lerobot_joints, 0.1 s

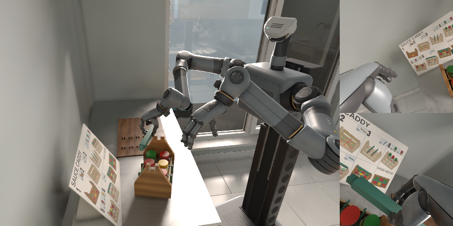R joints 85 60 -93 111 55 -83 114, 620 -168 226, 1 0 -100, 79 -62 1, 17, tips 17 29 123, 25 63 125, 6 63 124, -13 42 57. L joints 52 60 -26 123 58 -99 56, 568 188 398, 0 0 -100, -100 0 0, 96, tips 17 13 122, 29 -106 123, 6 -107 125, -18 -107 121. Torso joints 710. Camera 947 724 811, -39 -80 -45, -90 43 2
{"right_j1.pos": 85.0, "right_j2.pos": 60.0, "right_j3.pos": -92.6, "right_j4.pos": 110.8, "right_j5.pos": 54.8, "right_j6.pos": -82.6, "right_j7.pos": 113.8, "right_grip.pos": 18, "right_thumb_x.pos": 16.9, "right_thumb_y.pos": 29.2, "right_thumb_z.pos": 123.2, "right_index_x.pos": 25.0, "right_index_y.pos": 63.2, "right_index_z.pos": 124.6, "right_middle_x.pos": 5.6, "right_middle_y.pos": 63.0, "right_middle_z.pos": 124.2, "right_ring_x.pos": -13.5, "right_ring_y.pos": 42.0, "right_ring_z.pos": 56.6, "left_j1.pos": 51.5, "left_j2.pos": 60.5, "left_j3.pos": -26.3, "left_j4.pos": 123.0, "left_j5.pos": 57.5, "left_j6.pos": -98.6, "left_j7.pos": 55.5, "left_grip.pos": 100, "left_thumb_x.pos": 16.9, "left_thumb_y.pos": 12.6, "left_thumb_z.pos": 122.0, "left_index_x.pos": 29.1, "left_index_y.pos": -106.0, "left_index_z.pos": 123.5, "left_middle_x.pos": 5.6, "left_middle_y.pos": -106.9, "left_middle_z.pos": 124.6, "left_ring_x.pos": -18.0, "left_ring_y.pos": -107.0, "left_ring_z.pos": 121.0, "t1.pos": 709.8}

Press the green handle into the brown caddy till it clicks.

{"right_j1.pos": 87.2, "right_j2.pos": 55.0, "right_j3.pos": -91.9, "right_j4.pos": 109.5, "right_j5.pos": 55.7, "right_j6.pos": -82.0, "right_j7.pos": 111.7, "right_grip.pos": 3, "right_thumb_x.pos": 21.8, "right_thumb_y.pos": 64.8, "right_thumb_z.pos": 107.0, "right_index_x.pos": 22.9, "right_index_y.pos": 43.0, "right_index_z.pos": 116.6, "right_middle_x.pos": 5.6, "right_middle_y.pos": 45.0, "right_middle_z.pos": 115.3, "right_ring_x.pos": -13.2, "right_ring_y.pos": 41.2, "right_ring_z.pos": 57.1, "left_j1.pos": 51.6, "left_j2.pos": 60.5, "left_j3.pos": -26.2, "left_j4.pos": 123.0, "left_j5.pos": 57.7, "left_j6.pos": -98.8, "left_j7.pos": 55.5, "left_grip.pos": 100, "left_thumb_x.pos": 16.8, "left_thumb_y.pos": 12.6, "left_thumb_z.pos": 122.0, "left_index_x.pos": 29.1, "left_index_y.pos": -106.0, "left_index_z.pos": 123.5, "left_middle_x.pos": 5.6, "left_middle_y.pos": -106.9, "left_middle_z.pos": 124.6, "left_ring_x.pos": -18.0, "left_ring_y.pos": -107.0, "left_ring_z.pos": 121.0, "t1.pos": 708.5}
